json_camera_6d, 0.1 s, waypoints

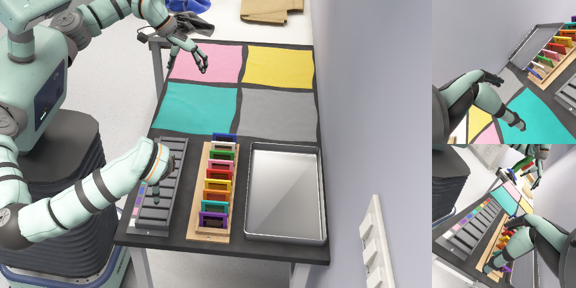R -122 90 1031, 0 72 69, 18 -68 71, 81, tips 13 -10 103, 18 89 104, 3 90 105. L -85 -217 1288, 0 72 70, -98 -12 13, 81, tips 13 10 103, 18 -89 104, 3 -90 105. Base. Camera 973, 0 -72 -70
{"right": {"position": [-0.122, 0.090, 1.031], "rotation": [-0.983, -0.126, 0.135, 0.184, -0.682, 0.707], "gripper": 0.081, "thumb": [0.013, -0.010, 0.103], "index": [0.018, 0.089, 0.104], "middle": [0.003, 0.090, 0.105]}, "left": {"position": [-0.085, -0.217, 1.288], "rotation": [-0.179, 0.686, -0.706, -0.984, -0.125, 0.129], "gripper": 0.081, "thumb": [0.013, 0.010, 0.103], "index": [0.018, -0.089, 0.104], "middle": [0.003, -0.090, 0.105]}, "base": [0.000, 0.000, 0.000]}

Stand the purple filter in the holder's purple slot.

{"right": {"position": [-0.121, 0.090, 1.031], "rotation": [-0.983, -0.126, 0.134, 0.184, -0.683, 0.707], "gripper": 0.081, "thumb": [0.013, -0.010, 0.103], "index": [0.018, 0.089, 0.104], "middle": [0.003, 0.090, 0.105]}, "left": {"position": [-0.083, -0.216, 1.288], "rotation": [-0.179, 0.685, -0.706, -0.984, -0.123, 0.130], "gripper": 0.081, "thumb": [0.013, 0.010, 0.103], "index": [0.018, -0.089, 0.104], "middle": [0.003, -0.090, 0.105]}, "base": [0.091, -0.015, 0.068]}
